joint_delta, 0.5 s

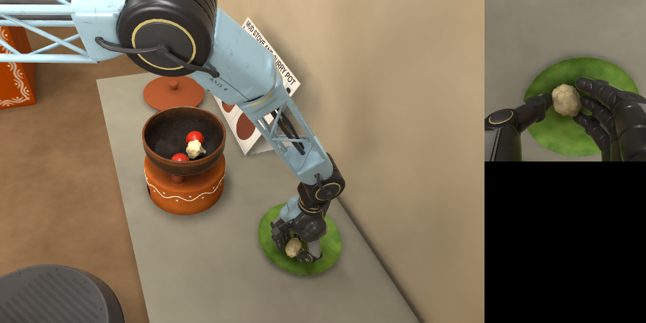R joints 59 77 11 70 -19 35 -108, 540 -624 45, -1 0 -100, 39 92 0, 39, tips 0 -30 176, 30 24 177, 0 33 179, -30 24 177. Torso joints 747. Base. Camera -23 -756 923, 60 34 -73, 58 -81 9

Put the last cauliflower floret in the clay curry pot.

R462399473627540481582485t500508498i500499499m500489497r500500500 B500500500
